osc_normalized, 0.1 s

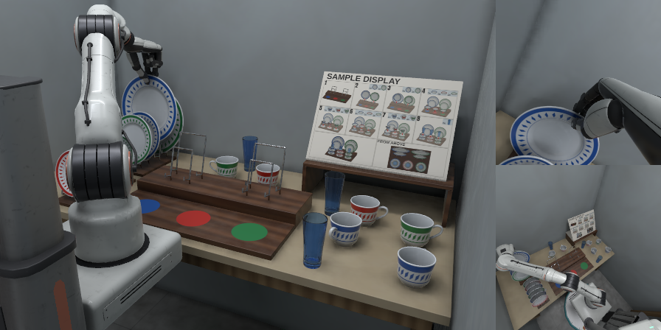R 792 437 1091, 30 0 -95, 95 0 30, 0, tips 20 59 176, 32 78 177, 8 78 177, -14 61 80, -31 59 72. Base. Camera -561 -622 1367, 85 40 -35, 43 -90 1

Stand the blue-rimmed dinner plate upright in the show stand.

[-0.005, -0.020, 0.120, 0.000, 0.000, 0.000, 0.99, 0.000, 0.000, 0.000, 0.000, 0.000, 0.000, 0.000, 0.000, 0.000, 0.000, 0.000, 0.000, 0.000, 0.000, 0.000, 0.000, 0.000, 0.000]
